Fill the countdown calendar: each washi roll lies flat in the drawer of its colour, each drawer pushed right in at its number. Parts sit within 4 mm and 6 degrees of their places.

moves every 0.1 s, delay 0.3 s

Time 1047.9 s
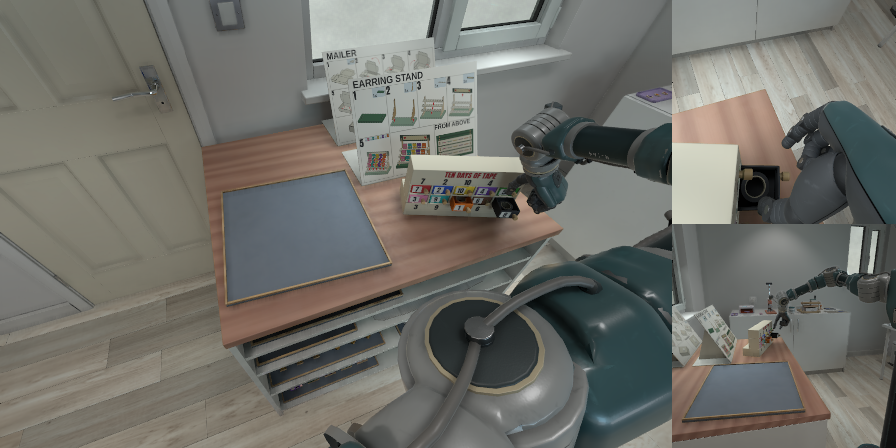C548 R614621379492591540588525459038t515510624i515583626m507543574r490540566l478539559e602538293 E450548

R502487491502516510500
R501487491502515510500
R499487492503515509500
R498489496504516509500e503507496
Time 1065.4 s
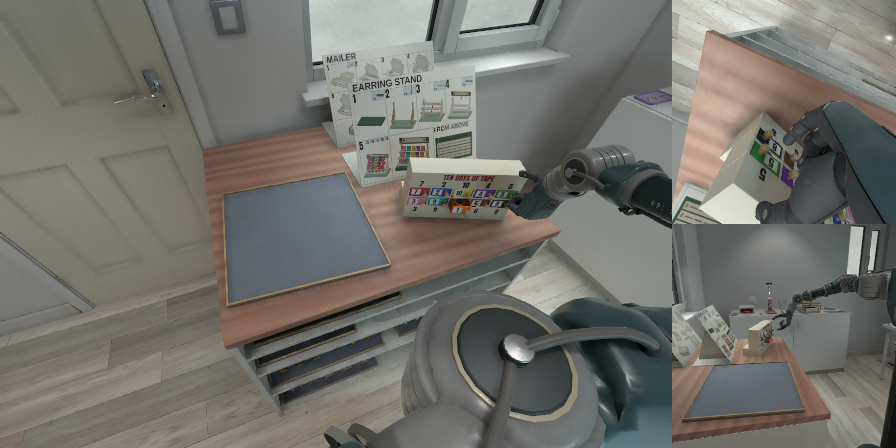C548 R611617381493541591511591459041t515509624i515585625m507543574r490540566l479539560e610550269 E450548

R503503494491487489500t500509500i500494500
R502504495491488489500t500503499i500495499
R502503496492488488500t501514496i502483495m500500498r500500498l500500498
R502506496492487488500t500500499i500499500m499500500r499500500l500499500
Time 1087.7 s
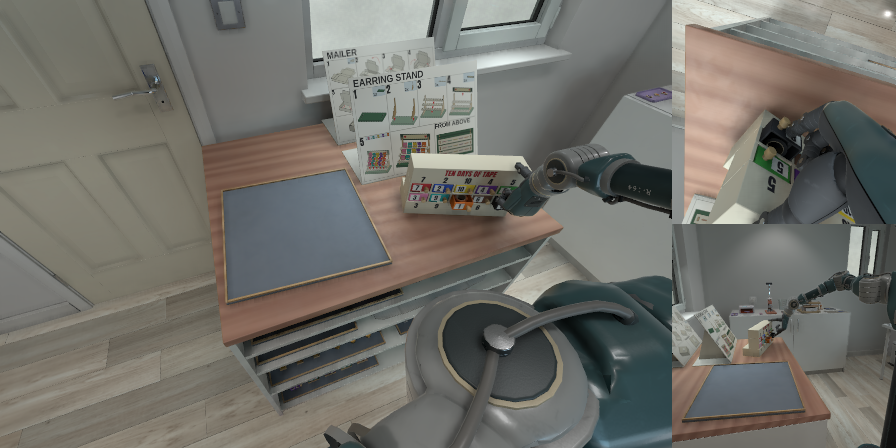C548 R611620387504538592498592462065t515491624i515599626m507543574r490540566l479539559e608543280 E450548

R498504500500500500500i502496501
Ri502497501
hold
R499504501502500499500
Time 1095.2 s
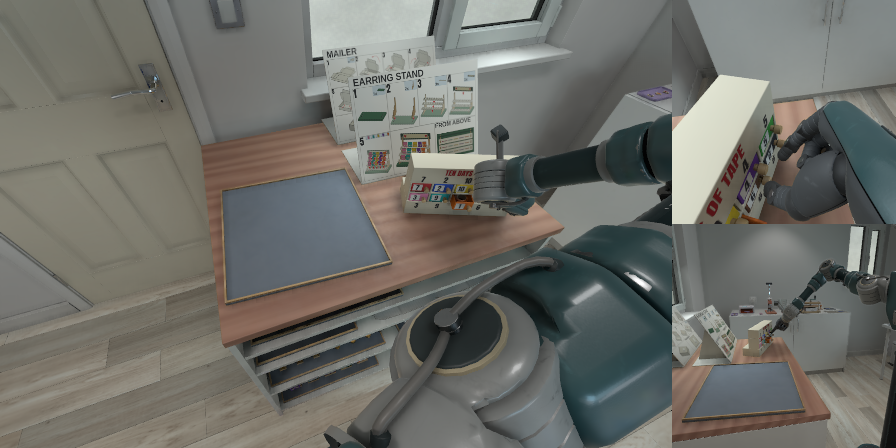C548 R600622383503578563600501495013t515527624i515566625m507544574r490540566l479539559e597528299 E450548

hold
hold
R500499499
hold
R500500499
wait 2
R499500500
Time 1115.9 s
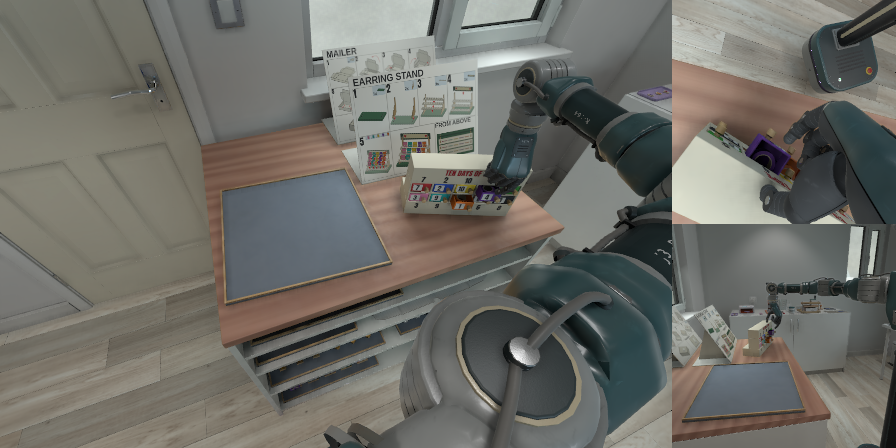C548 R597609387503585553497553415030t518521624i515589625m506544574r490540566l478539560e599553302 E450548

Rt499503500i500495500
R499500499
R499500498501500500500t500505500i500495500
R499500498502500500500t500501500
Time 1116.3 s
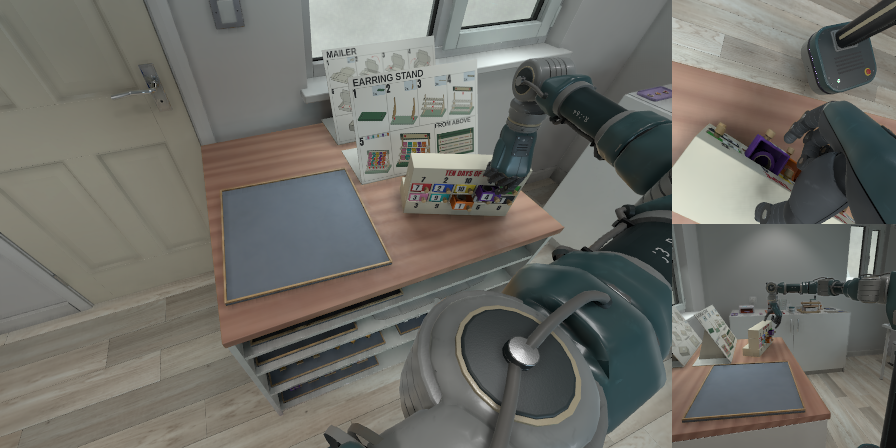C548 R597609387503585553497553415046t515506624i515589625m506544574r490540566l478539560e599552303 E450548

R499500498t500509500i501490500m500500499r500500498l500500499
R499500498501500500500t500501500i500498500m501500500r499500500l501500500
R499501498501500500500t500497500i500502500r500500501
R499501498502500500500m500500501r500500501
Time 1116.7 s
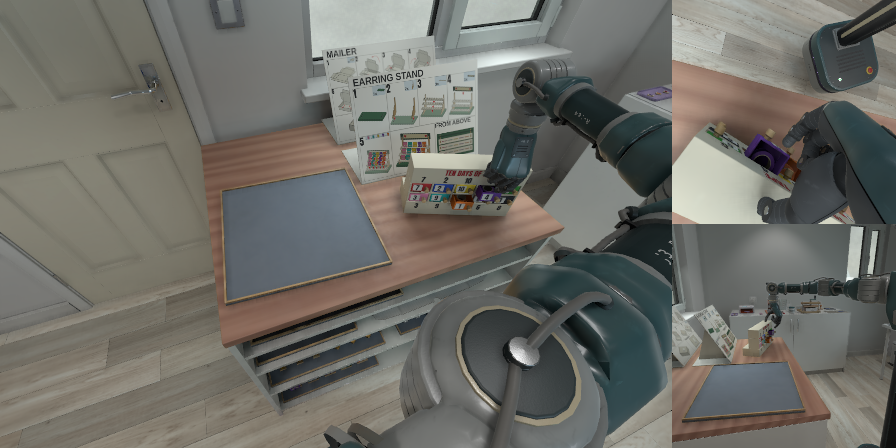C548 R596609387503584554497554416037t515512625i515583625m506544574r490540566l478539560e599552302 E450548

R499500498i500502500
hold
hold
R499503499502500500500e501505500
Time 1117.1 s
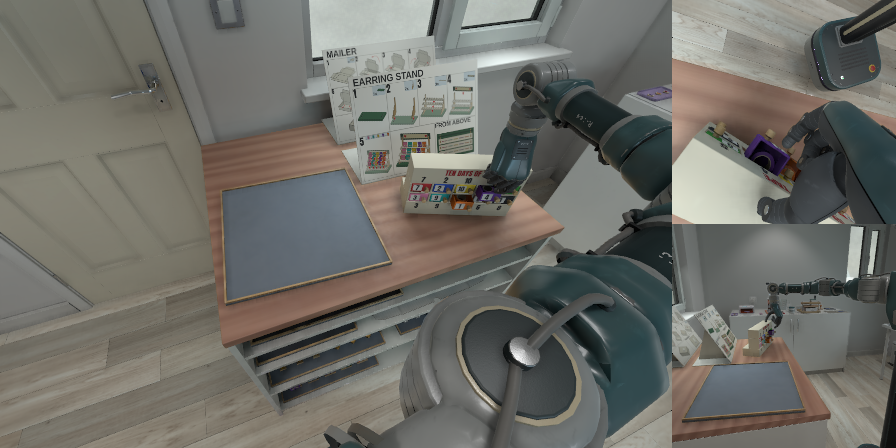C548 R596609387503583556497556417038t515511625i515583625m506544574r490540566l479539560e600553300 E450548

R499508499504500500500
R500511498507500499500
R500512497509500499500
R499514496510500500500
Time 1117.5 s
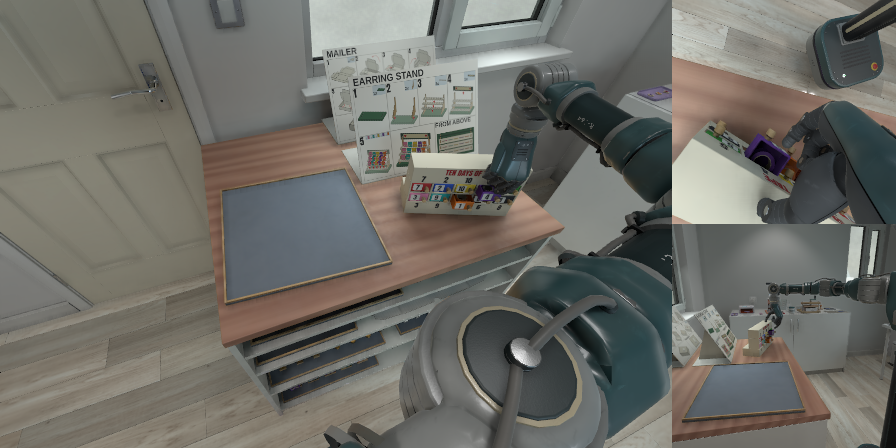C548 R596610387503582557497557418038t515510625i515583625m506544575r490540566l479539560e601553300 E450548

R499516497510500500500t501504500
R500515498509500500500t501508500
R500513499506500499500t501513500
R499509501504500499500t501516500
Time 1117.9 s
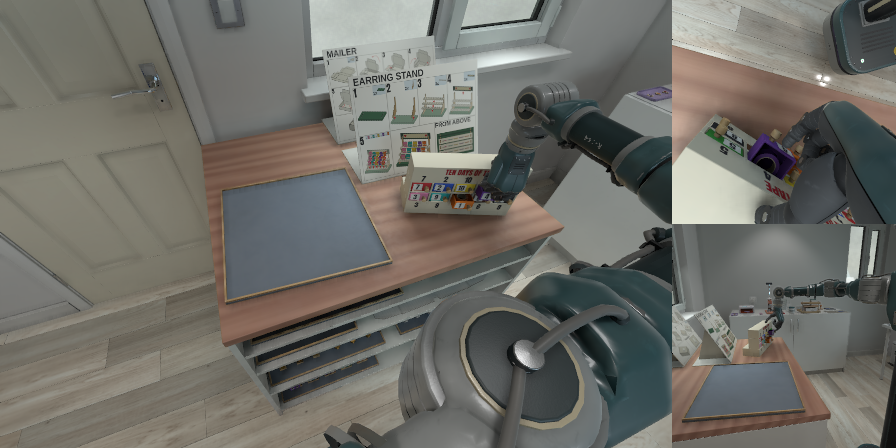C548 R597614387503573568497568427046t514502624i515583625m506544575r490540566l479539560e604554294 E450548

R499504502503500500500t502519500e501507495
R500502502502500500500t501521500
R500501502501500500500t501522500
R499501501502500500500t502523499
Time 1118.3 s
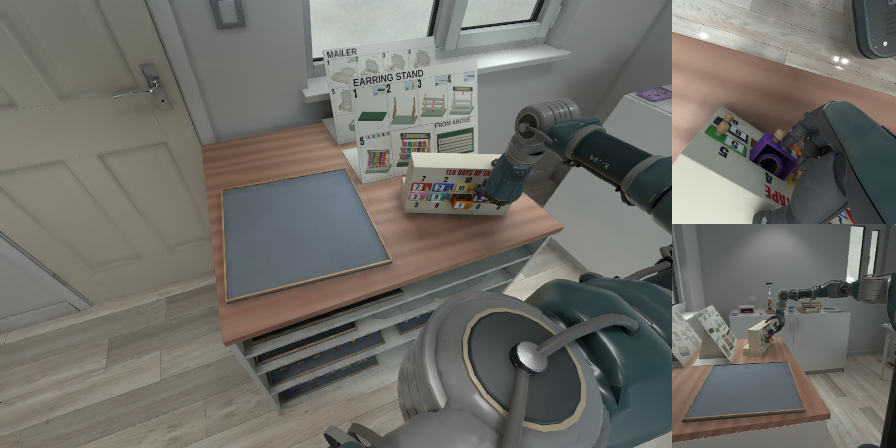C548 R597615387504564577498577436049t515500624i515583625m506544575r490540566l479539560e606556288 E450548

R499502501502500500500t502523499i500497500
R499502501501500499500t502523498i500495500
Rt502524498i500493500
Ri501491500
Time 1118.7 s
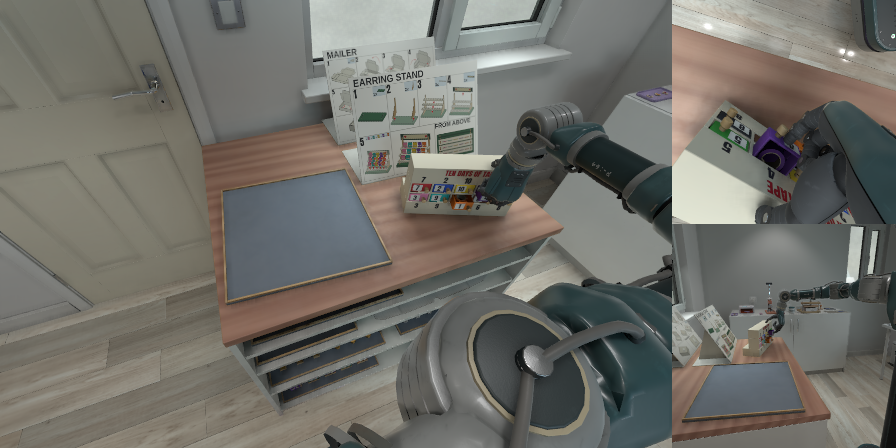C548 R597615388503560580498580440046t514505624i515588625m506544575r490540566l479539560e607558286 E450548

Rt502524498i501490501
Rt502525498i501490501
Ri501489501
Rt502526498i501489500
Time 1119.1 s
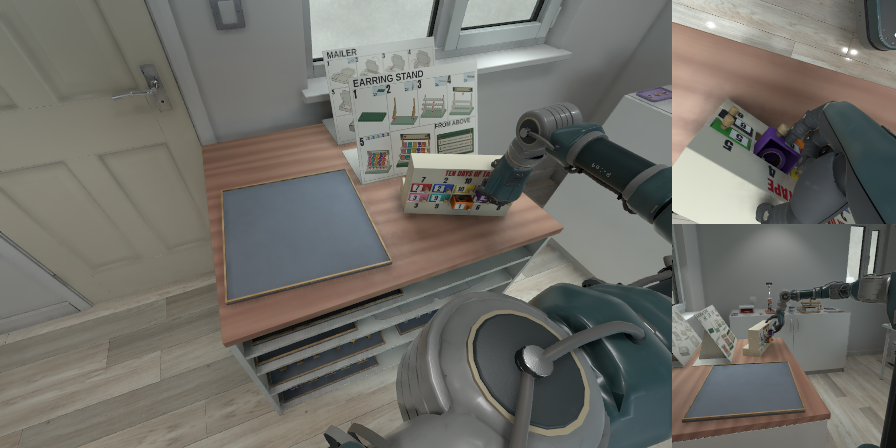C548 R597615388504560580498580440045t514506624i514588625m506544575r490540566l479539560e607558285 E450548

Ri501488500
Rt502527497
Rt503528497i502487500
hold
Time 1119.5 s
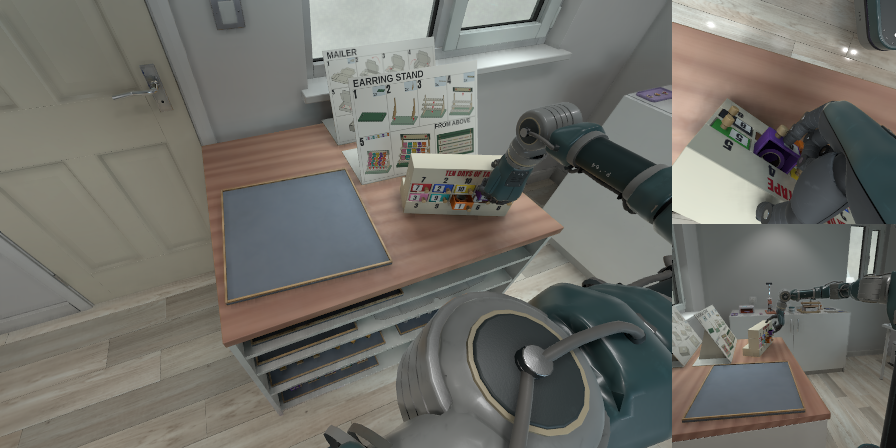C548 R597615388503560580498580440043t515507624i515586626m506544575r490540566l479539560e607558285 E450548

Rt503529496i501486499
hold
Ri501485499
R499504500501500500500i501485499
R499505501503500500500t503530496i501484499
R500505502504500500500
R499505501504500500500i501484499
R499505501503500500500t504530496i501483499
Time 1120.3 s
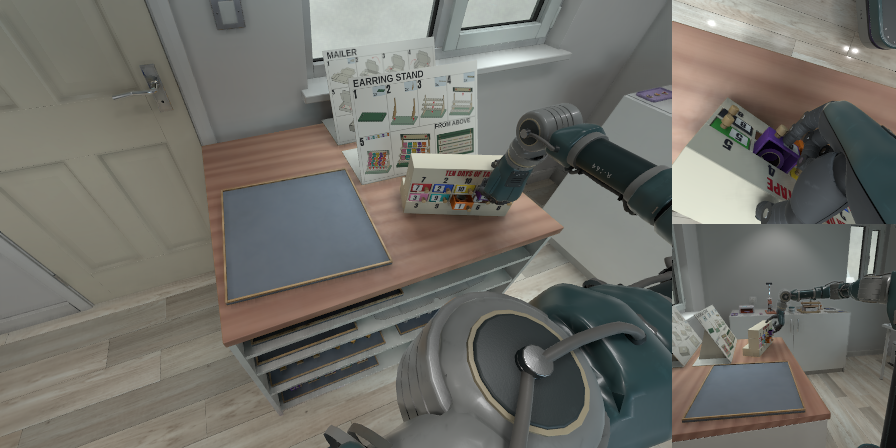C548 R597615388503558581498581442042t515508624i515586625m506544575r490540566l479539560e607558285 E450548

R499505501
Rt505530496
Rt505529495
hold
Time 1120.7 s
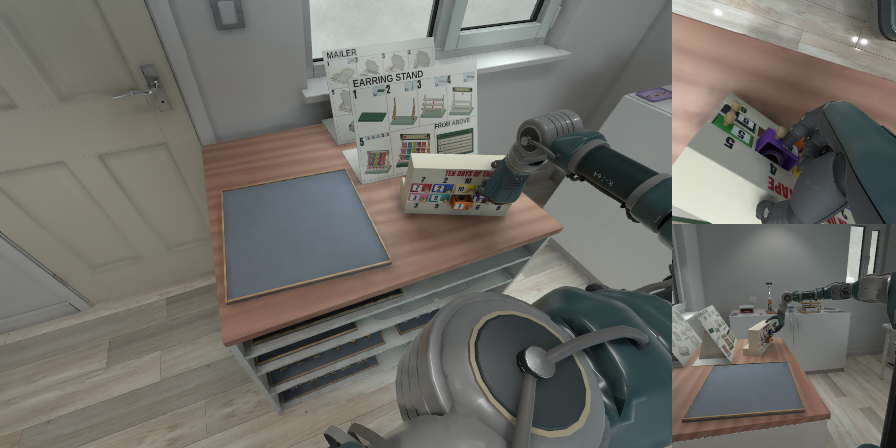C548 R597615389503554584498584447040t515508624i515584625m506544575r490540566l479539560e607559283 E450548

Ri501491499
R500505500500501500500i501492499
R500506500502501499500i501493499
R501506501504501499500i501493499
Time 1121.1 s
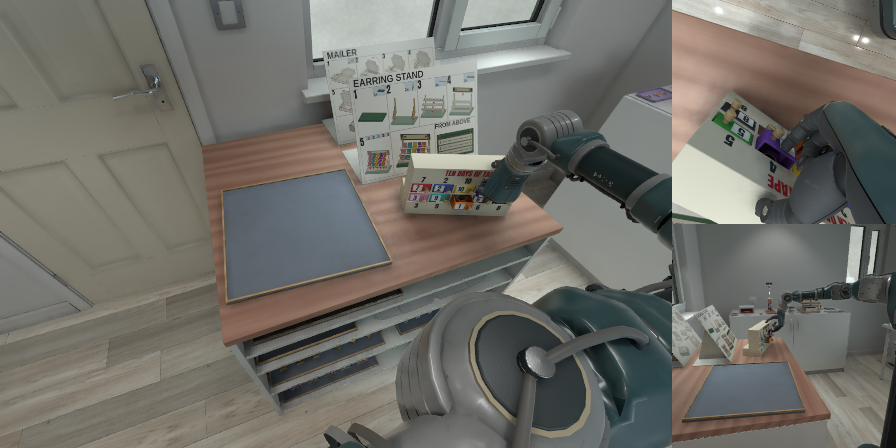C548 R597615389503553585498585447036t516510624i515578625m506544575r490540566l479539560e608559283 E450548

R501506501506500500500i501494499
R501506501507500500500i500495500
R501506501507500500500i500496500
R500506501507501500500t503526496
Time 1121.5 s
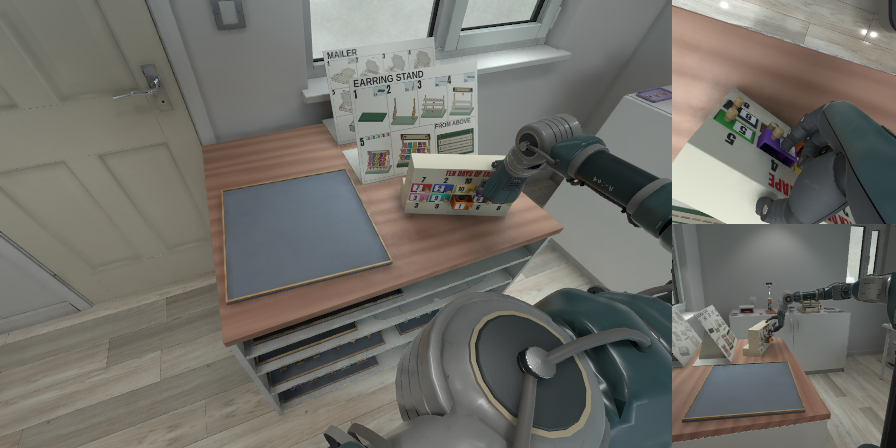C548 R597615390504549587499587451035t517511624i515579625m506544575r490540566l479539560e608560282 E450548

R500506501507501499500t503525496i501497500
R500507500507500499500t503524496i501498500
R501507500508500500500t503523496
R501507500508500500500i500499501
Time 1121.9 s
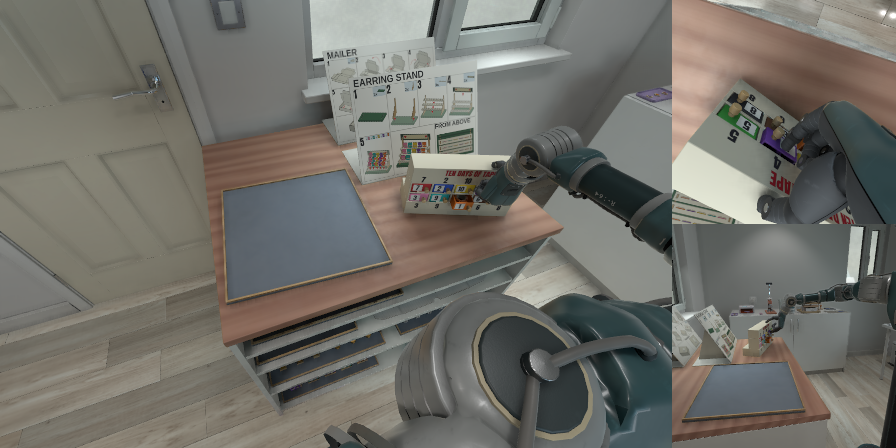C548 R597615391504538592499592462033t516513624i515579625m506544575r490540566l479539560e609562278 E450548

Rt502522497i500500501
R500505500502500500500t502521497i500501501
Rt502520497i500502500
Rt502519497i500503500
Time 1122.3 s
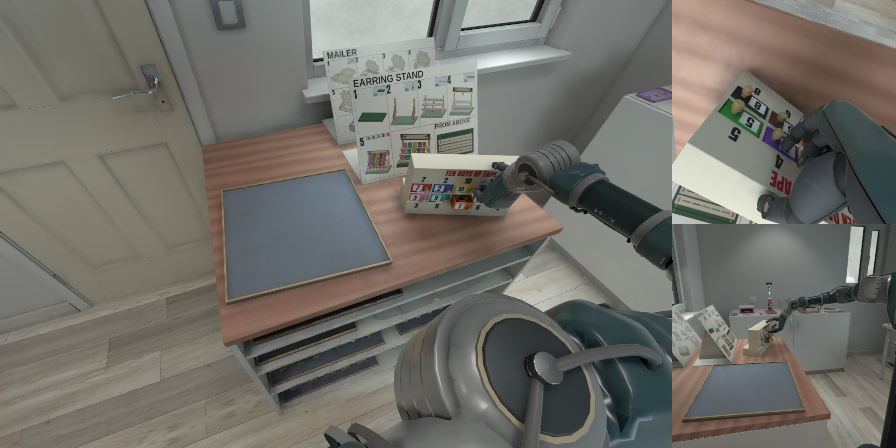C548 R597615391503528596499596472033t516514624i515579625m506544575r490540566l479539560e609564275 E450548

Ri500504500
R500505501500501499500t502518497i501505500
Rt502517497
R500505500i501504500
R501504498497500500500t501516498i500503500
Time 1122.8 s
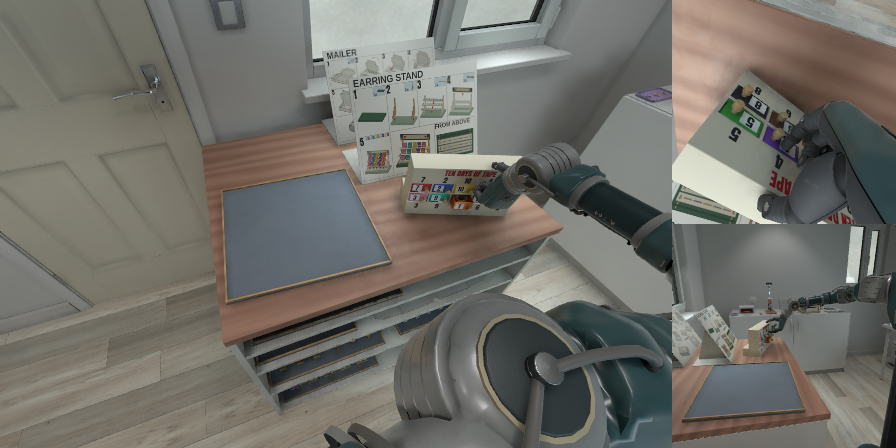C548 R597615391503527596499596473033t516514624i515580625m506544575r490540566l479539560e609565274 E450548

R500502497493500501500t501515498
R500495497489500501500t501513498i499501500e499492511
R500488499486500500500t501512499i499500500e498489517
R499485500486500500500t502510499
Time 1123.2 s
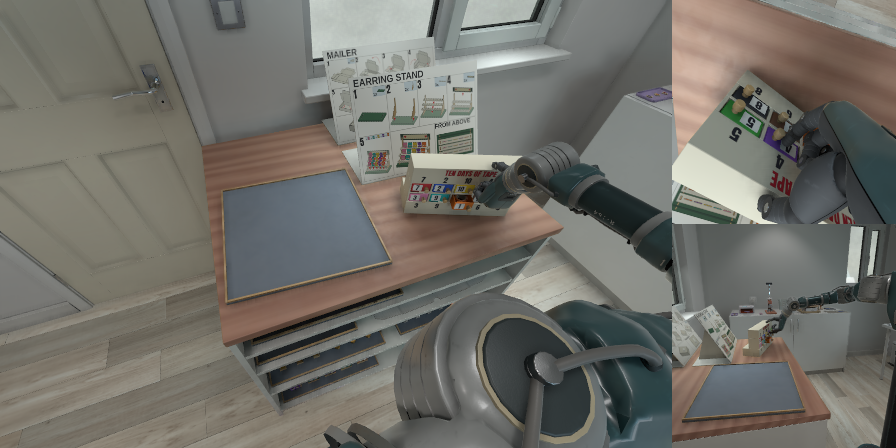C548 R597615391504529596500596471036t516513624i516585625m506544575r490540566l479539560e609564274 E450548

R498486500488500500500t502504500
R498491499493500500500t501497500
Rt498488501
R499499500t498487501
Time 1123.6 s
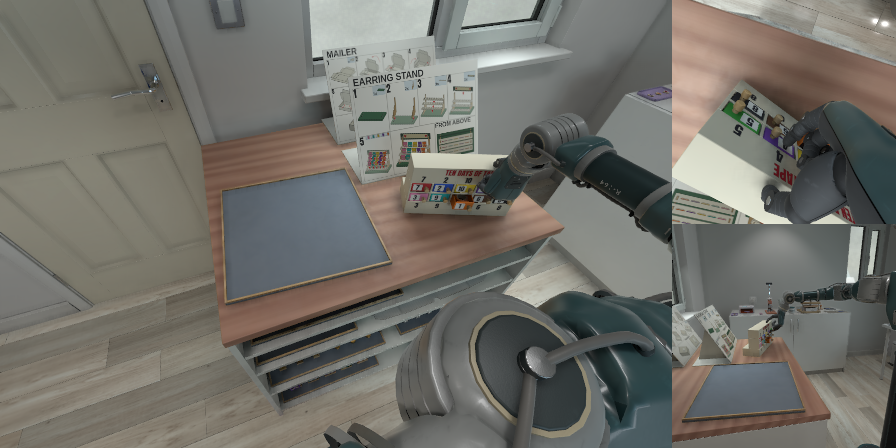C548 R597611390503546589499589454026t517523623i515585625m506544575r490540566l479539560e608560278 E450548

hold
Rt499495500
R499499499
R499497496
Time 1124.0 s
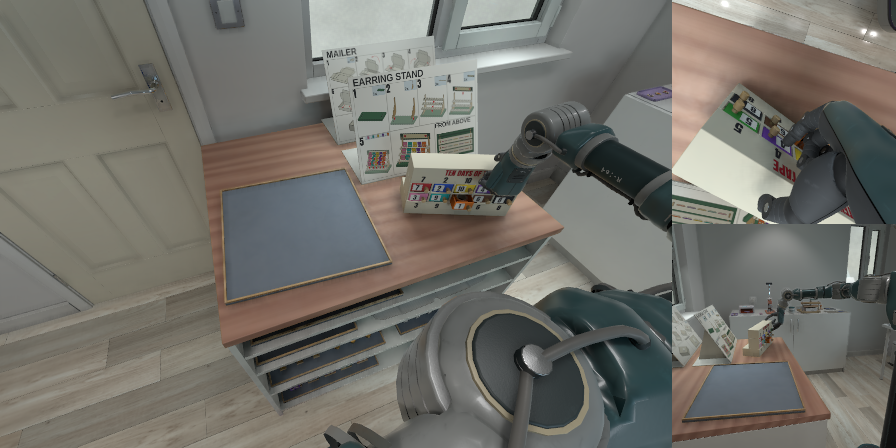C548 R597610390503549587499587451038t516512624i515585625m506544575r490540566l479539560e608558281 E450548

R498495492
R498492488499499500500
R499491485498498499500t500503500i500497500
R500494486495494497500t500509500i500491500
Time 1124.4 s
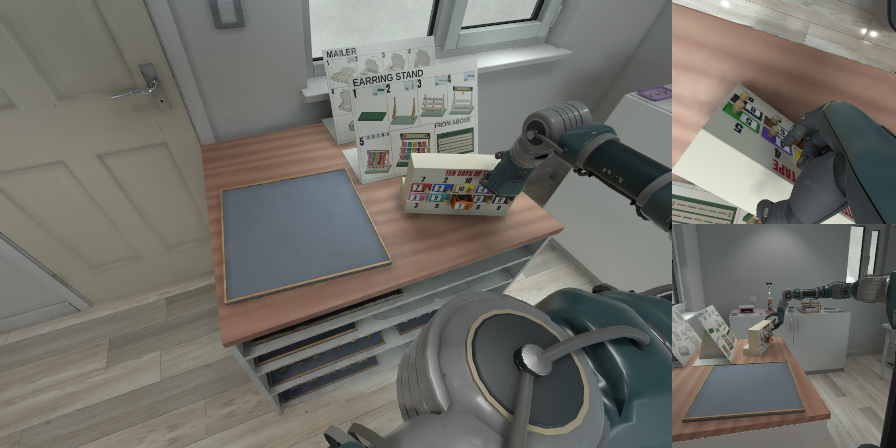C548 R597609389504549587499587451041t515509624i515585625m506544575r490540566l479539560e608558280 E450548

R499498489493489495500t500512500i500488500
R500501492492487493500t500511500i500488500
R499502493491486492500t500509500i500489500e498495509
R499503493491486491500t500507500i500495500
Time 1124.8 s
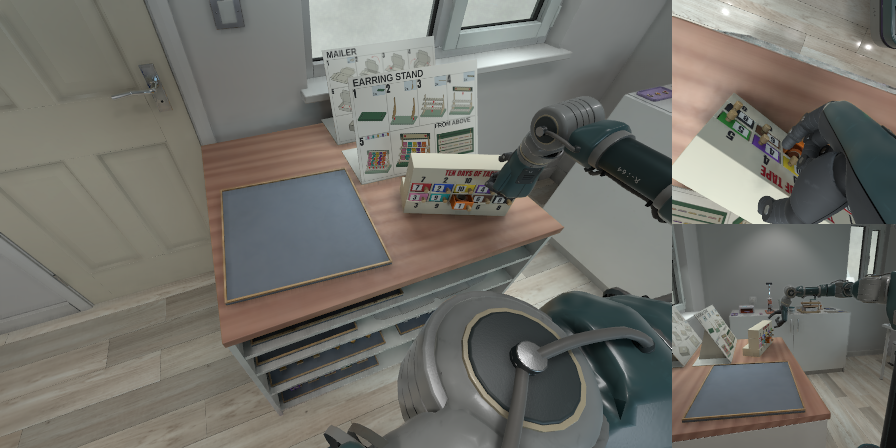C548 R596607384500553585504585447032t515514624i515579625m506544575r490540566l479539560e609556277 E450548

R498503494491486491500t500503500i500496500
R498504494492486491500t500499500
R498504494493486490500t501505499i501492499m500500499r500500499l500500499
R498505494493487489500t500502500i500499500m500500499r500500499l500499500
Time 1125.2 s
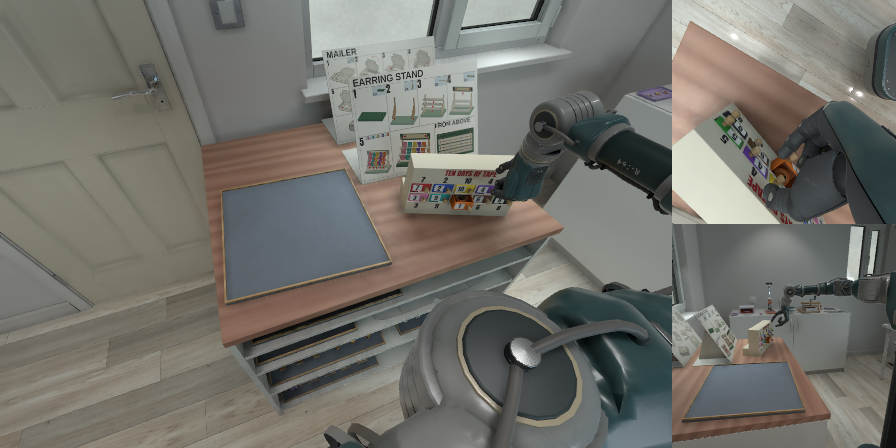C548 R596608380490564576525576440016t515525624i515568625m506544574r490540566l479539560e608553278 E450548

R496505495493487489500t500505499i500496499l500500499
R495506496494487488500t500499500i500503500m500500501r500500501l500500501e497495510
R495507497495487488500i500502500
R494507499496487488500
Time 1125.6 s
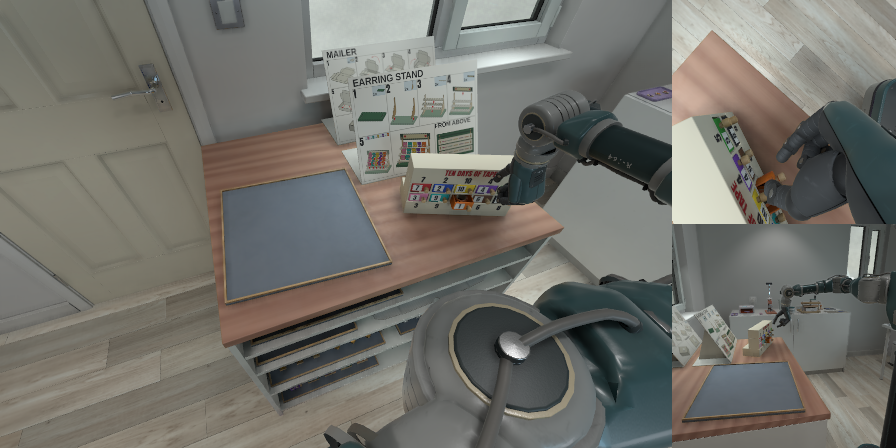C548 R596611377486574566548563439011t515528624i515564625m506544574r490540566l479539559e608548281 E450548

R493507500497487487500
R492507502497487487500
R492506503498487487500
R492506504499487487500
